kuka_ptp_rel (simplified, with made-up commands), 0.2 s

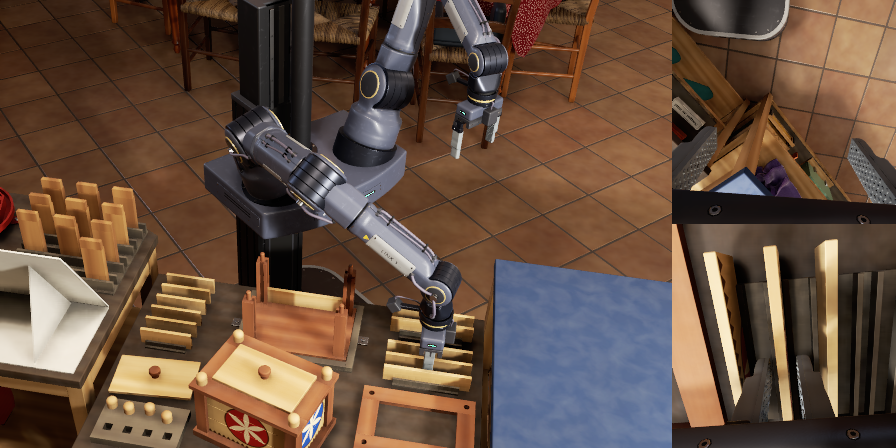R joints 7 71 20 60 -47 60 -14, 620 -153 36, 0 0 -100, -66 75 0, 21. L joints -6 0 -1 120 -22 63 16, 332 240 282, 0 0 -100, 0 100 0, 110. Torso joints 477. Base. Camera 1396 -1118 1350, -59 52 -62, 63 77 4

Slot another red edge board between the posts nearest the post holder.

R: PTP_REL {A1 0.01, A2 0.33, A3 -0.05, A4 -0.39, A5 0.00, A6 -0.02, A7 -0.16}
